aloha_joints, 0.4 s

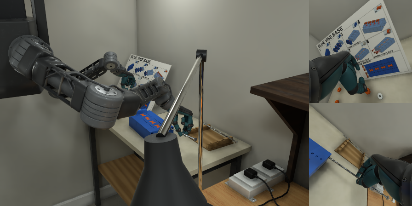R joints 54 64 -69 109 34 -68 53, 559 -342 86, 0 -21 -98, 100 -6 1, 1, tips 15 39 124, 23 55 125, 6 54 125, -10 43 56. L joints 22 21 -30 115 -7 -102 56, 537 198 120, 8 4 -100, -86 -50 -9, 14, tips 18 -27 106, 17 -68 107, 6 -43 75, -10 -40 66. Torso joints 427. Base. Camera -1 -1218 595, 42 84 -34, 90 -44 0
[0.385, 0.359, -0.522, 2.014, -0.129, -1.785, 0.985, 0.14, 0.018, -0.027, 0.106, 0.017, -0.068, 0.107, 0.006, -0.043, 0.075, -0.010, -0.040, 0.066, 0.938, 1.116, -1.212, 1.906, 0.593, -1.180, 0.924, 0.01, 0.015, 0.039, 0.124, 0.023, 0.055, 0.125, 0.006, 0.054, 0.125, -0.010, 0.043, 0.056, 0.427, 0.000, 0.000, 0.000]

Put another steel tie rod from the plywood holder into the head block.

[0.385, 0.359, -0.522, 2.014, -0.129, -1.785, 0.984, 0.15, 0.018, -0.026, 0.106, 0.017, -0.068, 0.107, 0.006, -0.043, 0.074, -0.010, -0.040, 0.066, 0.908, 1.143, -1.195, 1.829, 0.725, -0.977, 0.823, 0.00, 0.016, 0.049, 0.121, 0.022, 0.050, 0.123, 0.006, 0.050, 0.124, -0.010, 0.042, 0.056, 0.427, 0.000, 0.000, 0.000]
